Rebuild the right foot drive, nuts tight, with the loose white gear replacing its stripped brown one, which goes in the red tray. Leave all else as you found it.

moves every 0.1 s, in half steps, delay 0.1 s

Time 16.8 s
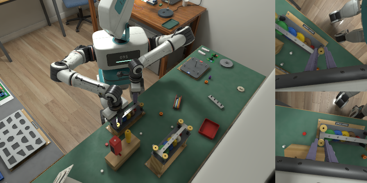C549 R477731394500600500561500579023e410664427 L501731438500600500484500599023e563643475

R502500498500386500500 L500500500500388500500
R502500500500386498500 L500500500500388500500e463464527
R502500500500388498500 L500500500502388500500
R502500500500388500500e501512496 L500500500502388500500
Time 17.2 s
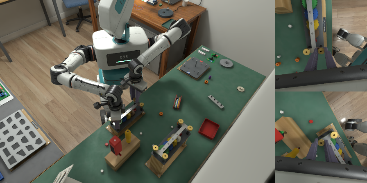C549 R477731394500600500481500598023e410668426 L501731438500600500416500554023e557635480

R502500500500388500500 L500500500500388500500e474480518
R502500500500388500500 L500500500500388500500e489492508
R502500500500388500500 L500500500500388500500e496498503
R502500500500388500500 L500500500500388500500e498500500
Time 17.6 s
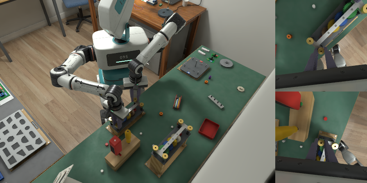C549 R478731394500600500414500551023e410670425 L501731438500600500404500473023e551631484

R502500500500386500500 L500500500500388500500e500500500
R502500500500386500500 L500500500500388500500e502502498
R500500500500388500500 L500500500500388500500e500502498
R500500500500396500500 L500500500500396500500e488494504
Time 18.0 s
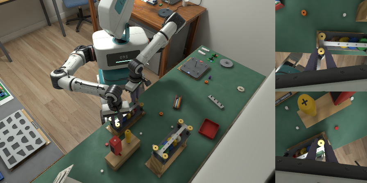C549 R478731394500600499405500470023e410673424 L501730438500600500456500410023e551631484

R500500500500434500500 L500500500500434500500
hold
hold
R500500500500500502500
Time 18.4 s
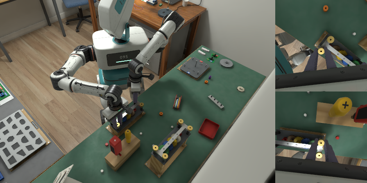C549 R478731394500600500431500428023e409674424 L501730438500600500504500400023e549629485

hold
R500500500500500500500
hold
R500500500500500500512 L500500500500500500512
R500500500500502500500 L500500500500502500500
R500500500500504500500 L500500500500504500500
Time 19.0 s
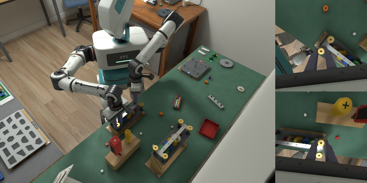C549 R478731394500600500431500428023e410674424 L501730438500600500504500400023e549629485

R500500500500508500500 L500500500500506500500
R500500500500512500500 L500500500500510500500
R500500500500526500500 L500500500500526500500
R500500500500546500500 L498502500500548500500
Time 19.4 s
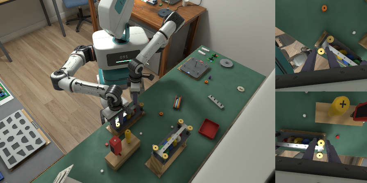C549 R478731394500600500427500432035e410674424 L501730438500600500499500400035e550630485

R500500500500578500500e501488504 L500500500500578500500
R500500500500604500500 L500500500500604500500
R500498500500616500500 L500500500500616500500
R500500500500620500500e501486504 L500500500500620500500
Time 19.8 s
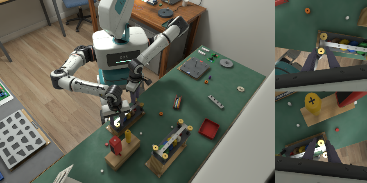C549 R478731394500600500402500480035e410673424 L501731438500600500447500415035e556635481

R500500500500620500500 L500500500500620500500
R500500502500620500500e501484504 L500500500500618500500
R500500500500620500500 L500500500500618500500
R500500500500620500500e501484506 L500500500500620500500e520532481
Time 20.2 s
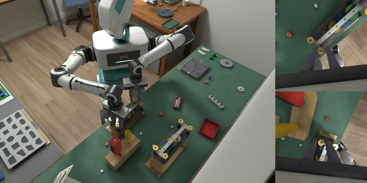C549 R478731394500600500423500564035e410670425 L501731438500600500401500489035e564643475

R500500500500620500500 L500502500500620500500
R500498500500620500500 L500500500500618500500
R500500500500620500500e503484506 L500500500500618500500
R500502500500618500500 L500500500500620500500
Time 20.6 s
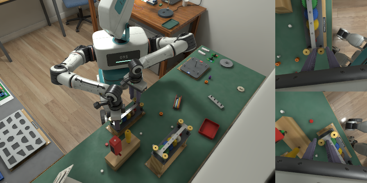C549 R478730394500600500502500600035e410667426 L501730438500600500429500570035e568651470

R500500500500618500500e503480508 L500500502500620500500e512530486
R500500500500620500500 L500502500500620500500
R500498500500620500500e505482507 L500500500500620500500
R500500500500620500500 L500500500500618500500
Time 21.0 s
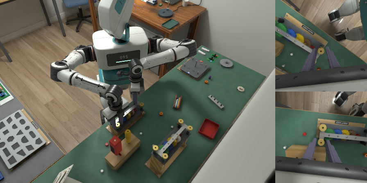C549 R478730394500600500579501561035e411663428 L501731438500600500511500599035e570658467

R500500500500620498500e503478510 L500500500500618500500e505526489
R500500500500620498500 L500500500500620500500
R500498500500620500500 L500500500500620500500
R500500500500618500500e510478511 L500502500500620500500e501524490
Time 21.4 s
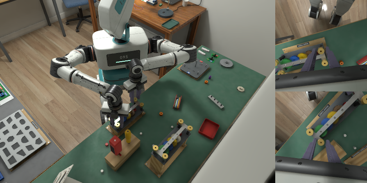C549 R478730394500600500597500476035e412659429 L501730438500600500584500554035e572665464

R500500500500618500500 L500502500500620500500
R500500502500620500500e510476513 L500500500500620500500
R500502500500620500500 L500500500500618500500
R500500498500612500500e510476515 L500500500500610500500
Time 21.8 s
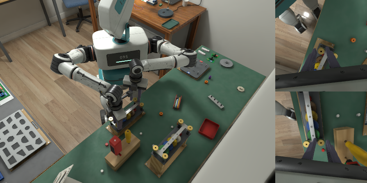C549 R478731394500600500542500409035e414654432 L501731438500600500594501467035e572671462

R500500500500570500500 L500500500500570498500
R500498500 L500500500498526500500
hold
R500500500500500500500 L500500500
